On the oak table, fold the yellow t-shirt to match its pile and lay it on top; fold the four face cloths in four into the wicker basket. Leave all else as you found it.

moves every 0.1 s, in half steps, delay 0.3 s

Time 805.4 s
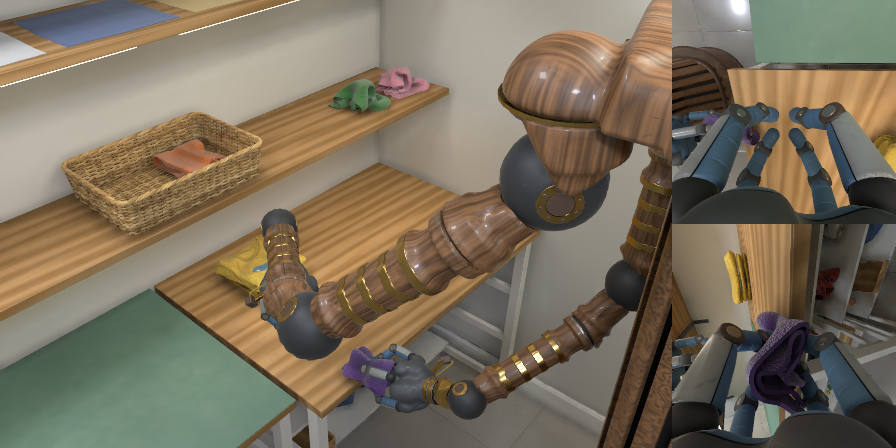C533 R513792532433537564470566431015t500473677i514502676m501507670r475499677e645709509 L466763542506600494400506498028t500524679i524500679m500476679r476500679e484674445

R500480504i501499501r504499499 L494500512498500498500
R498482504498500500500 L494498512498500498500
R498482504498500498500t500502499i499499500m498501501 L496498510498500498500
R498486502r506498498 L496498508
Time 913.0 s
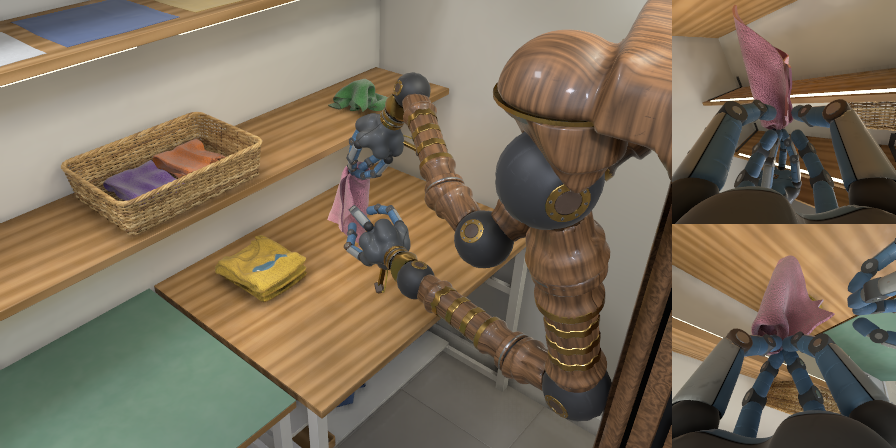C533 R506697616456585529423482438003t500483677i511498677m501505679r490502677e564673501 L509718589463505593423554466038t500529679i528500679m500471679r471500679e591705436

Le474506490
Le476506492
hold
Le480504494
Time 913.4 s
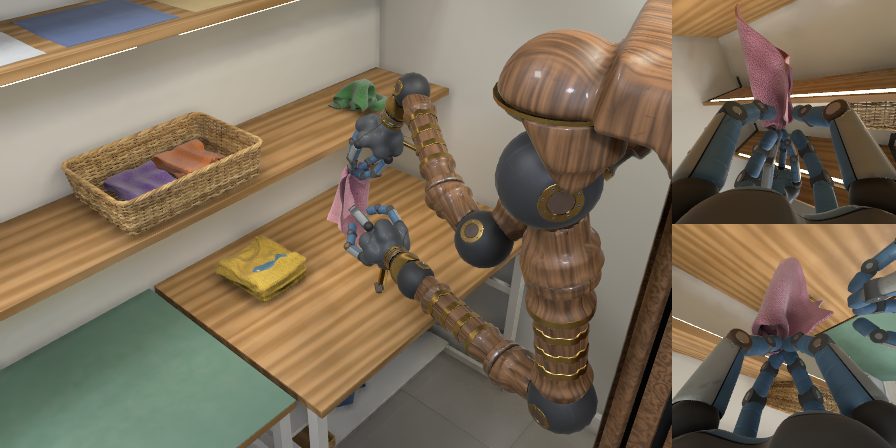C533 R506697616456585529423482438003t500483677i511498677m501505679r490502677e564673501 L509718589463505593423554467038t500529679i528500679m500471679r471500679e585707432

hold
Le480504494
hold
hold
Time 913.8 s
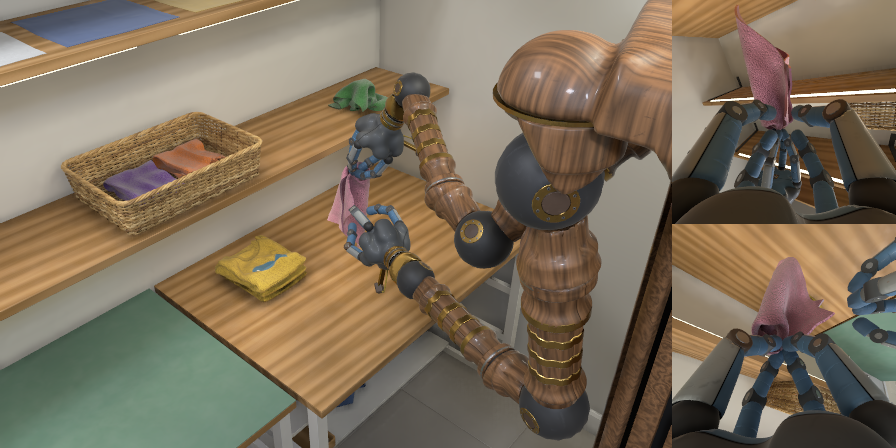C533 R506697616456585529423482438003t500483677i511498677m501505679r490502677e564673501 L509718589463505593423554466038t500529679i528500679m500471679r471500679e581708430

hold
hold
hold
hold
